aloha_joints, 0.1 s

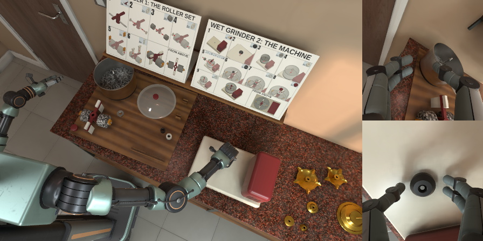R joints 13 56 49 56 -78 -9, 382 -693 84, 0 0 -100, 91 -41 0, 68, tips 0 -41 145, 12 44 146, -12 45 146. L joints -3 21 112 36 -44 110, 594 249 236, 85 -29 -43, -4 -86 52, 35, tips 0 27 145, 12 -26 147, -12 -26 146. Torso joints 780. Base. Camera 85 -553 1300, 37 9 -92, 23 -97 0
[-0.053, 0.365, 1.957, 0.633, -0.769, 1.915, 0.28, 0.000, 0.027, 0.145, 0.012, -0.026, 0.147, -0.012, -0.026, 0.146, 0.218, 0.973, 0.854, 0.971, -1.368, -0.161, 0.54, 0.000, -0.041, 0.145, 0.012, 0.044, 0.146, -0.012, 0.045, 0.146, 0.780, 0.000, 0.000, 0.000]

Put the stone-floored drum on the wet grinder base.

[-0.054, 0.365, 1.957, 0.633, -0.768, 1.915, 0.28, 0.000, 0.026, 0.145, 0.012, -0.025, 0.146, -0.012, -0.027, 0.147, 0.179, 1.023, 0.928, 1.023, -1.403, -0.119, 0.51, 0.000, -0.041, 0.145, 0.012, 0.042, 0.146, -0.012, 0.042, 0.146, 0.780, 0.000, 0.000, 0.000]
